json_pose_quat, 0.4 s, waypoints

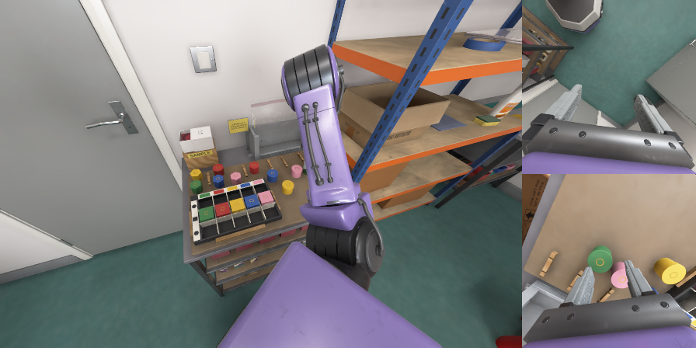R 302 -639 852, -1 1 -100, -28 96 1, 56. L 429 402 1100, 0 0 -100, 0 100 0, 94. Base. Head -50 47. Camera 101 -62 1379, 44 -53 -73, -77 -64 0
{"right": {"position": [0.302, -0.639, 0.852], "rotation": [0.002, 0.142, -0.990, -0.003], "gripper": 0.056}, "left": {"position": [0.429, 0.402, 1.100], "rotation": [0.000, 0.000, 1.000, 0.000], "gripper": 0.094}, "base": [0.000, 0.000, 0.000], "head": [-0.881, 0.812]}

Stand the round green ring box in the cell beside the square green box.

{"right": {"position": [0.298, -0.658, 0.841], "rotation": [0.000, 0.114, -0.993, 0.001]}}
